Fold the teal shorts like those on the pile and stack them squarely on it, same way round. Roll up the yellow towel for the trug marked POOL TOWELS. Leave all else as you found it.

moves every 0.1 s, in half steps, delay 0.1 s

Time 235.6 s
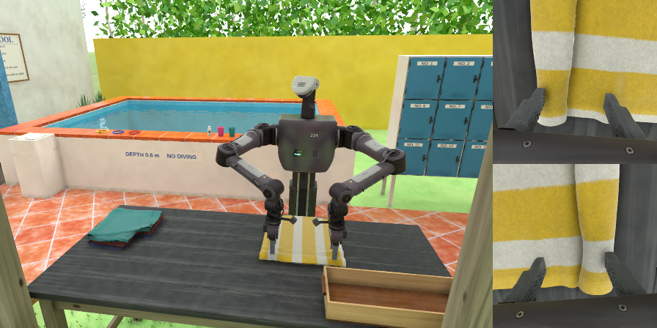C519 R530712570500600500485500401070e478614613 L596712560500600500515500599070e658613585

R506514505 L496514510
R506512511 L499510513
R505510515 L502508516
R502506518 L503506517
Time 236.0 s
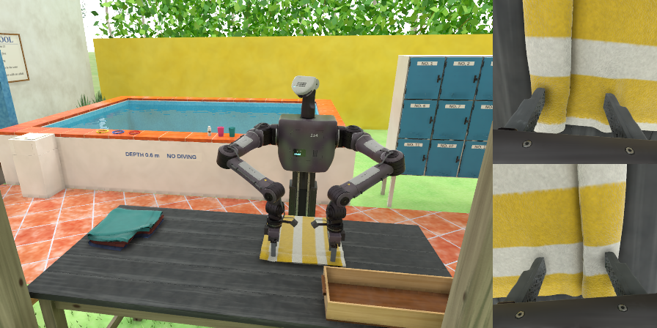C519 R532715571500600500485500401070e479615613 L595715561500600500515500599070e657614585

R502502518e501498499 L502504518
R503500520 L503500520
R503498520 L503500520
R502500521 L503500520
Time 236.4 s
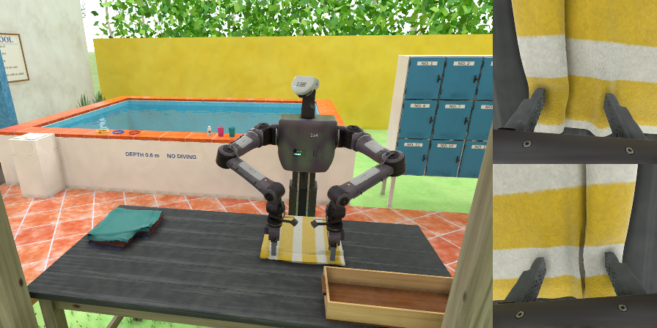C519 R532716574500600500485500401070e478615614 L596716565500600500516500599070e659615585

R502500518 L503500520
R503500520 L503498520
R502500521 L503498520
R502500521 L502500521
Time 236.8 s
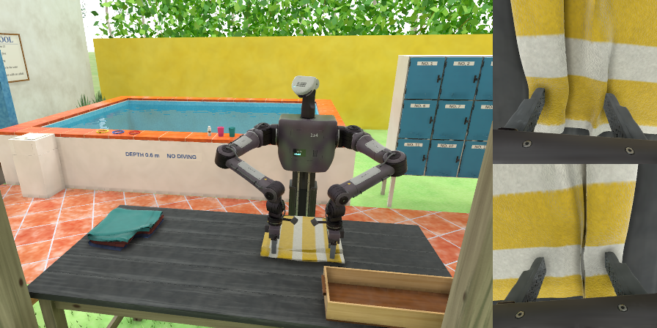C519 R533716578500600500485500401070e477616615 L596716569500600500515500599070e660615586

R502500521 L503500520
R505498521 L503500520
R503498520 L503500520
R503500520 L502500521
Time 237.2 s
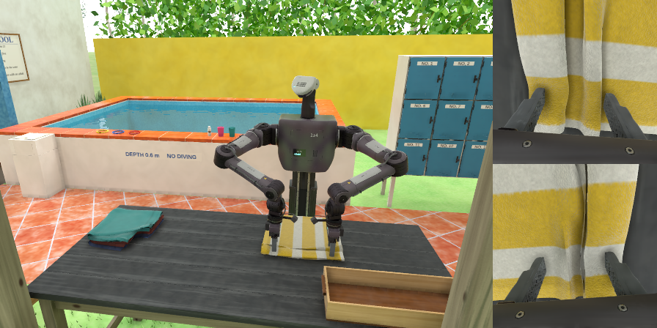C519 R534716583500600500485500401070e475616616 L597716572500600500515500599070e662615587

R503500520 L503498520
R503500520 L503498520
R501498517 L503500517
R500498511 L502500513
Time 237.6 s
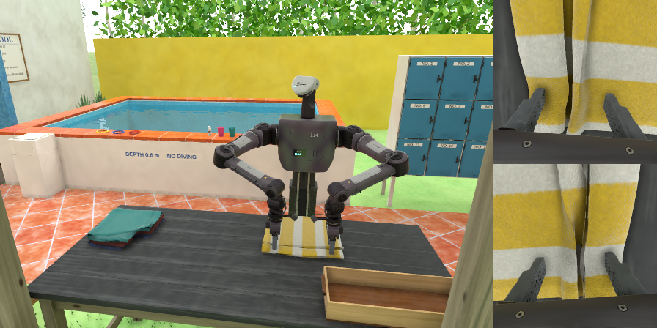C519 R534717586500600500485500401070e474617617 L597716576500600500516500599070e663616587

hold
hold
hold
hold
R498500490 L500498489
